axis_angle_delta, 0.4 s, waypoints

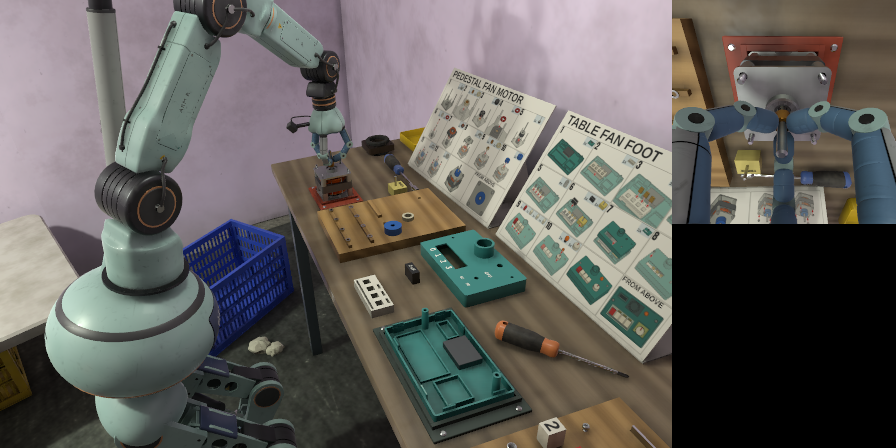R 406 279 101, 0 0 -100, 50 87 0, 10, tips 0 -14 133, 10 5 133, -11 6 133. Base. Camera 107 -934 633, 20 84 -50, 95 -29 -9

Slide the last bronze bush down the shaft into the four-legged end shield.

position: 0.0 0.0 -1.0; gripper: 0.0; thumb: 0.0 0.5 -0.3; index: -0.7 -0.5 -0.5; middle: 0.7 -0.5 -0.6
base: 0.0 0.0 0.0
